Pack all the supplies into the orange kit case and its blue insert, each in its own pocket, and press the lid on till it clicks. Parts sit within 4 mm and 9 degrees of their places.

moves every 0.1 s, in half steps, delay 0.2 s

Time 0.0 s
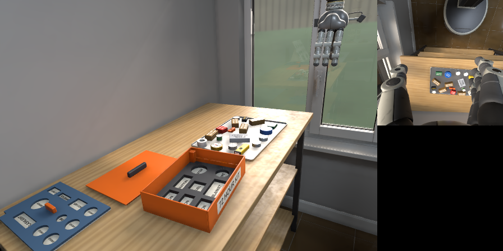C521 R640538504500600500442500418152t500408676i530590678m500590678r470590678e670434416

hold
R494498501500498500500
R485496503500496500500
R470512509500492500500
R450540514500488500500t500501500i500499500m500499500r500499500
R439564518500484500500t500509500i500491500m500491500r500491500
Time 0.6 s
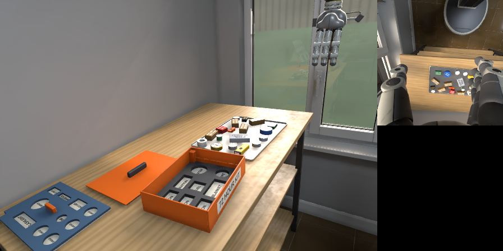C521 R637538505500600500445500416152t500408676i530590678m500590678r470590678e670435419

R435576520500482500500t500512500i500488500m500488500r500488500
R435578517502484501500t500510499i500489499m500489499r500489499
R436580515502484501500t500508499i500490499m500490499r500490499
R438580517502482501500t500507500i500489500m500489500r500489500
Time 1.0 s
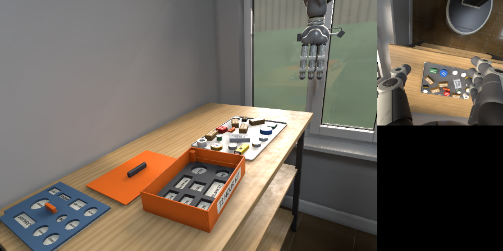C521 R623554509500600499456499410135t500419676i530578678m500578678r470578678e670441434

R437580518502484501500t500507500i500488500m500488500r500488500
R438580517502484501500t500507500i500488500m500488500r500488500
R438580517502482501500t500508499i500488500m500488500r500488500
R437580518503484500500t500508499i500488500m500488500r500488500
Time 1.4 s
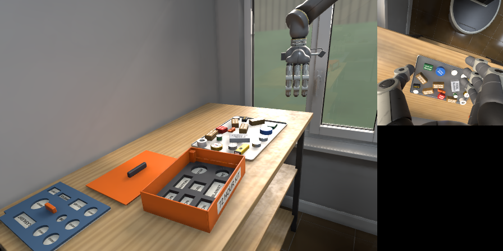C521 R609572513500600499468499405113t500427676i530563678m500563678r470563678e665452450

R438582517503484500500t500509500i500488500m500488500r500488500e464560558
R439582518502484501500t500510500i500488500m500488500r500488500
R442580518503484503500t500511500i500490500m500490500r500490500
R446574516503486503500t500511500i500495500m500495500r500495500
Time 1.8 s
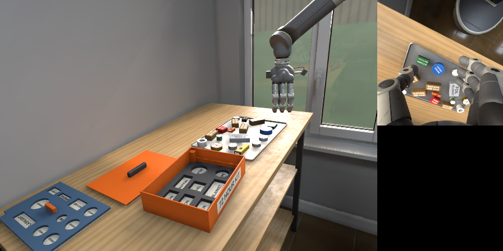C521 R595591517501600499480499402089t500437676i530549678m500549678r470549678e656466464

R454566512502488501500t500511500i500497500m500497500r500497500
R468552510502490501500t500511500i500498500m500498500r500498500
R479536506502494501500t500502500i500498500m500498500r500498500
R490520502t500507499i500494499m500494499r500494499
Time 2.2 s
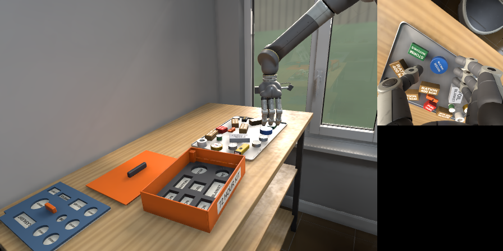C521 R585605520500600499490499401070t500449676i530543678m500543678r470543678e648478471

R496508502t500501500i500499500m500499500r500499500
Rt500508499i500497500m500497500r500497500
Rt500503500i500502500m500502500r500502500
Ri500502500m500502500r500502500
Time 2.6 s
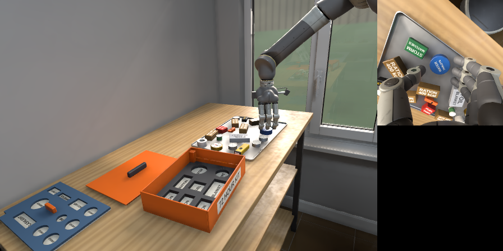C521 R583608520500600500490500400061t500455675i530540678m500540678r470540678e646480472

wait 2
R500502500
R501512498
R501522498
R501524498
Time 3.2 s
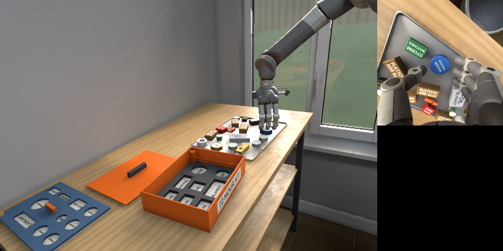C521 R584609520500600500490500400062t500456676i530542678m500542678r470542678e646481472

R500520500
R500512500
hold
hold
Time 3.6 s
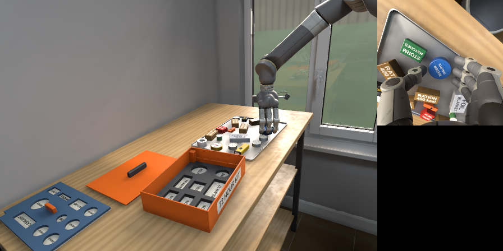C521 R584614520500600500490500400062t500456676i530542678m500542678r470542678e646483474

hold
R500502500t500505500i500495500m500495500r500495500
hold
Rt500505500
Rt500501500i500500501m500500501r500500501
Rt500505500i500498500m500498500r500498500
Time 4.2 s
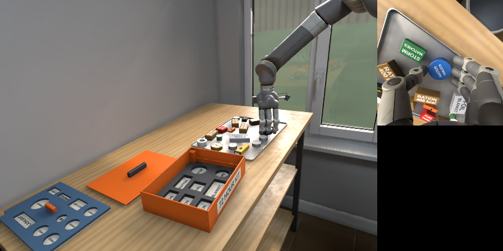C521 R584614520500600500490500400054t500460676i530537678m500538678r470537678e646484474

R498498499t500510498i500495499m500494499r500495499
R494488495t500515496i500492498m500491498r500492498
R486474486500498500500t500511497m500492498
R468466469503498500500t500508499i500496500m500491499r500496500
R449464451503498500500t500504500i500500501m500491499r500500501
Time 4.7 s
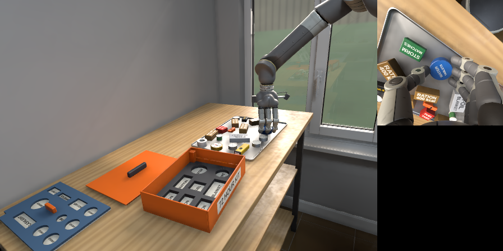C521 R582611519500600500491500400050t500466675i530531677m500539678r470531677e645482473

R433468436503498500500t500501500i500502501m500492499r500502501
R428472429503496500500m500493499e460478473
R427478428t500501500i500502500r500502500e458486476
R427480428503498500500t500500501i500502500m500494499r500502500e452486474
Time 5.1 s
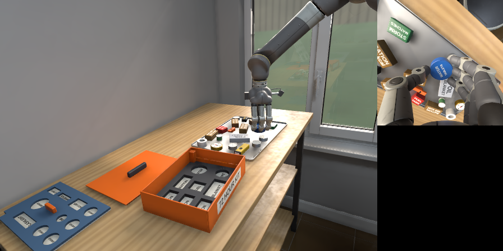C521 R568604506500600503493503400051t500464675i530531678m500539679r470531678e638475467

R426482430503496500500i500502500m500495499r500502500e450486470
R424482428503496500500e450492470
R425482427503498500500t500501499e451496471
R425482427503498500500i500501500r500501500
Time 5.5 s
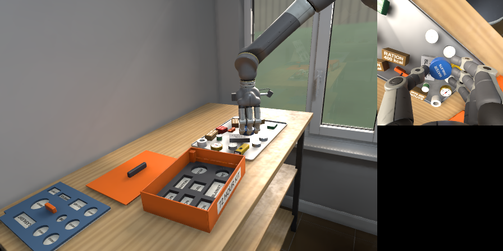C521 R552600490500600505495505400052t500462676i530533678m500538678r470533678e626472460

R427482428503496500500
R427482428503496500500t500503499
R426482430504496501500t500505499i500499500m500495499r500499500
R424484428t500506499i500498500r500498500
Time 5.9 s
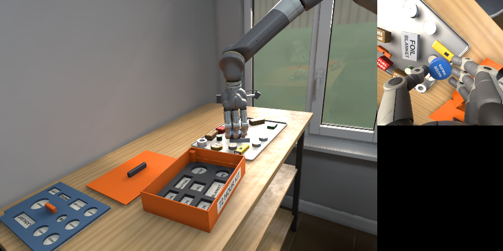C521 R535596474501600507497507400052t500462676i530534678m500537678r470534678e615472453

R425484427503498500500m500494499
R427484428503496500500
R426486430503496503500t500504499m500495499e449520464
R427490431503498503500t500503499i500501500r500501500e451522463
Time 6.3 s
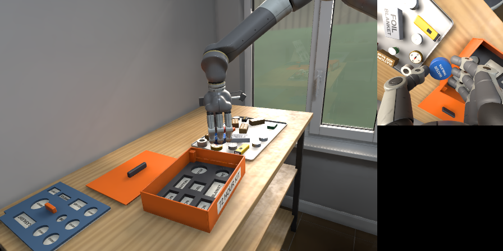C521 R518592459501600510500510400051t500463676i530532678m500537678r470532678e603474444

R437498438503498500500t500502500m500496500e452526464
R447504447503496500500
R465514464
R479516481m500495499
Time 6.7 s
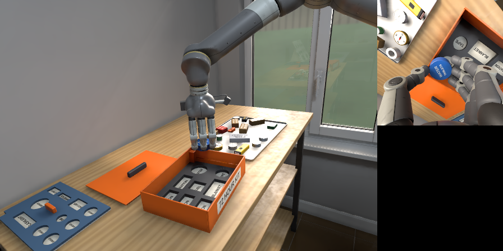C521 R503592445501599512502512401052t500462676i530533678m500538679r470533678e592480436

R492512494
R498504499m500496499
hold
hold
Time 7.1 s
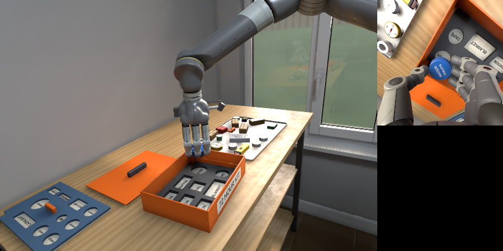C521 R500594442500599512502512401052t500462676i530533678m500537678r470533678e589483435

hold
hold
R500500500
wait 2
R502512501
R502526501
R500542500
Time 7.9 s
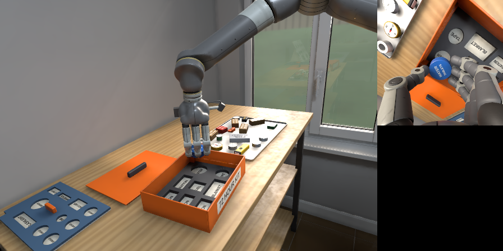C521 R500595442500599512502512401052t500462676i530533678m500537678r470533678e589483435

R499550502502500501500
R500548500
R501540498
R500528500
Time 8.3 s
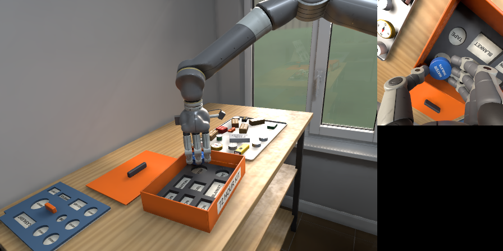C521 R500605443500599512502512401052t500462676i530533678m500537678r470533678e586488435

R500518500
R500512500
R500512500
R500508500
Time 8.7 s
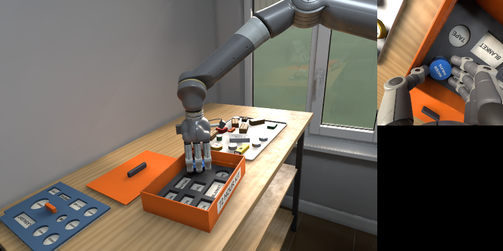C521 R500610442500599513502513401052t500462676i530533678m500537678r470533678e585491436

hold
hold
hold
hold
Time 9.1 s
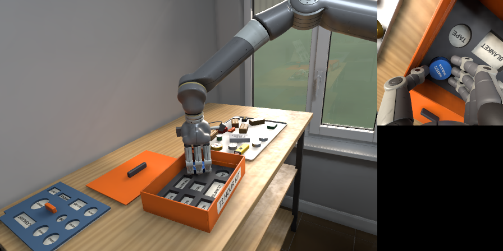C521 R500612442499599513502513401052t500462676i530533678m500538678r470533678e585492436

Rt500502499m500497499
Rt500501500m500499500
Rt500499500i500501500m500501500r500501500
Rt500498500i500503500m500502500r500503500
Rt500496500i500504500m500503500r500504500
Rt500494500i500508500m500505500r500508500
Rm500503500
hold
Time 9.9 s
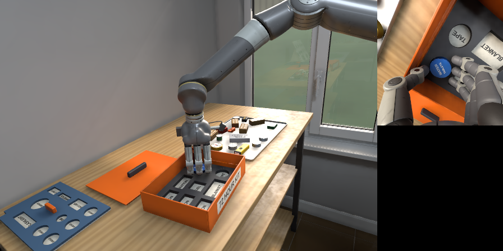C521 R500612442499599513502513401057t500459676i530536678m500540678r470536678e585492436

hold
hold
R500498500
R501486498
R501468498
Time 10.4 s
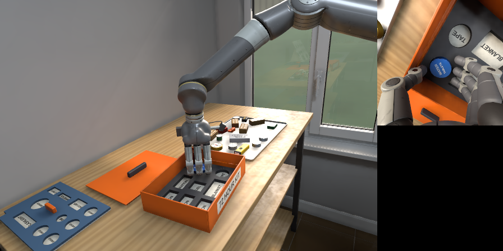C521 R500612442499599513502513401063t500456676i530542678m500542678r470542678e585492436

R506442505500506500500
R512426517498512499500t500504500i500496501m500495500r500496501
R523438542497522500500t500511500i500489501m500489500r500489501e532468521
R533464568497532500500t500506499i500498500m500497499r500498500
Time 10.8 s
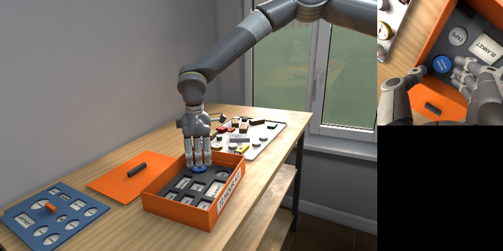C521 R502600444500599512498512401062t500456676i530541678m500541678r470541678e589484435

R537488581496536502500t500502500i500498500m500497500r500498500
R534500582496536502500t500501500i500498500m500499500r500498500
R534504582499534502500t500509498i500493499m500494499r500493499
R536504583499534502500t500503500i500497500m500497500r500497500
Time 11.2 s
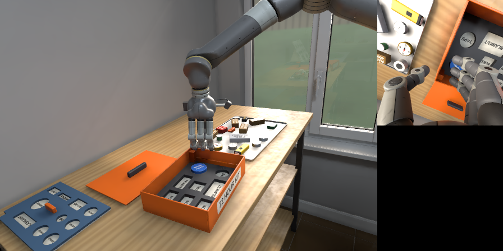C521 R509596460501600510472510404050t500462676i530536678m500535678r470536678e596482443

R537504584497536503500t500505499i500497499m500497499r500497499
R537504581497536503500t500510498i500494499m500494499r500494499
R537504581499534502500t500501500i500499500m500499500r500499500
R536504580499534502500t500504500i500497500m500497500r500497500
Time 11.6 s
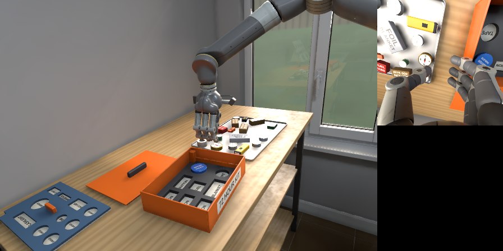C521 R518597479502600508447507416038t500469674i530530677m500530677r470530677e601482449

R537506581500536503500t500495502i500502501m500502501r500502501e525514533
R537506581499536504500
R537504581499536504500
R534504582500534503500
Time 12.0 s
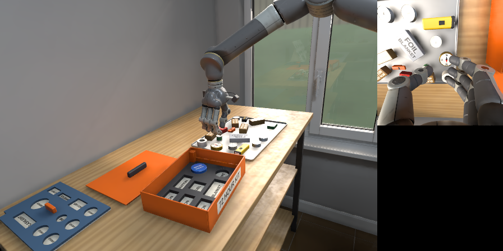C521 R526598496501600506426505433038t500469675i530530678m500530678r470530678e606485456

R534506582500534503500i500501500r500501500
R536504580500536503500
R539504583500536503500
R536504580502534504500
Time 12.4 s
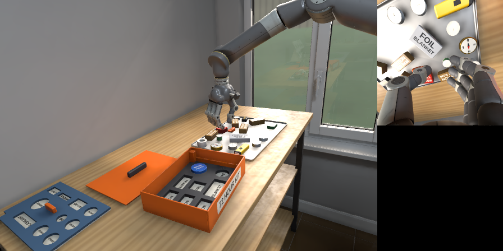C521 R534599515501600506410503456040t500467676i530531678m500531678r470531678e610490461

R536506580502534504500
R536506583502536504500
R536510583502536504500
R536512580502534504500
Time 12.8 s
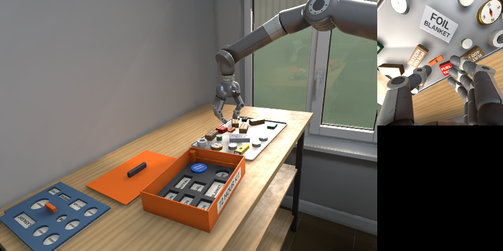C521 R543600533500600506402501483040t500467676i530531678m500531678r470531678e612498466

R533518573502532501500
R528522564502528501500
R519526544502520501500
R510524526502510501500
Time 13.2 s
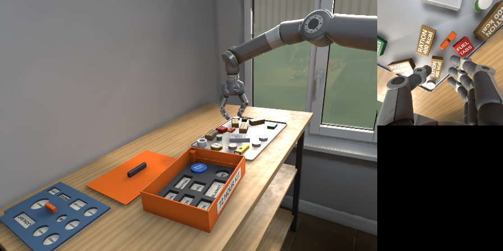C521 R551604549499600506400499507040t500467676i530531678m500531678r470531678e612513470

R504514511503504500500
hold
R500500500
hold
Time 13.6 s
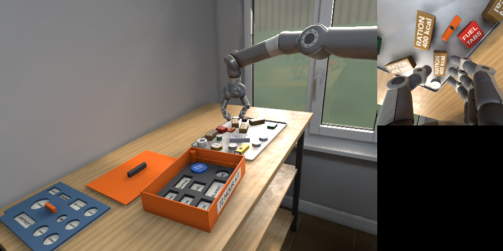C521 R552607553500600507401499513040t500467676i530531678m500531678r470531678e611519470

hold
hold
R500508500
R500518500
R500526500
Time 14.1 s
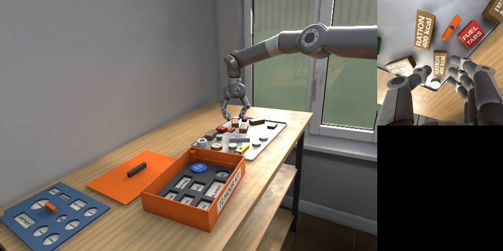C521 R552608553500600508401499512040t500467676i530531678m500531678r470531678e611519470

R500526500
R500522500
R500516500
R500508500
